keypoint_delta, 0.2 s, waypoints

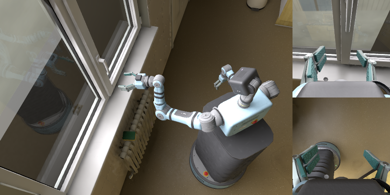R 452 1917 1115, 5 100 2, 90 -5 43, 120. L -272 1341 840, -94 26 23, 24 1 97, 89. Camera 2611, -9 88 47, 100 10 0

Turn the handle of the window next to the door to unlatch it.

R500500500499499500499499500 L472450511513510512501511515
